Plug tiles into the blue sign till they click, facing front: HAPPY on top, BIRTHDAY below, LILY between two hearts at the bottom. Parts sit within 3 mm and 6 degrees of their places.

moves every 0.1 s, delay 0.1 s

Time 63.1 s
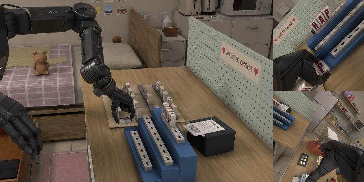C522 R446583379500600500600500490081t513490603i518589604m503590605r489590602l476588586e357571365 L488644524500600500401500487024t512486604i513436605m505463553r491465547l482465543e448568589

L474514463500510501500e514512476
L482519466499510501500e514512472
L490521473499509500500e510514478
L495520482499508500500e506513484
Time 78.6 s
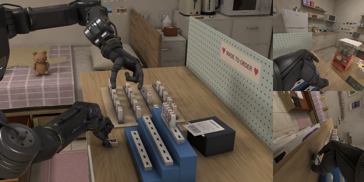C522 R477656505549587511478501597015t513519604i512557605m505537557r492533552l483533547e433606412 L494589466494570429401502510038t512496605i513426606m505464562r491466555l482467550e456559573

R499498500m500500498r500500498l500500498
R499490500m500500498r500500498
R499480499
R499471495499499497500m500501498r500501498l500501499
R499467490497498494500
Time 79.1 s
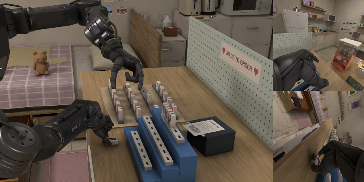C522 R477653505549587511478501597015t513519604i512557605m505537554r492533549l482533545e434605411 L495589466494570429401502510038t512496605i513426606m505464562r491466555l482467550e456559573

R500470483495497489500
R500476477493497485500
R500480472492497482500r500501499l500501499
R501482470492496481500
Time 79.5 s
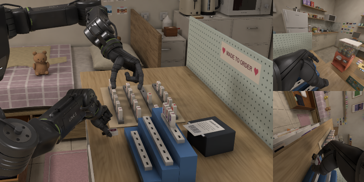C522 R478643500558581508475508597016t513519604i512557605m505538553r492534548l482534544e434601406 L494589466494570429401502510038t512496605i513426606m505464562r491466555l482467550e456559573

R501483470492496480500
R502483470491496480500
R501484470491496480500
R501484470491496481500
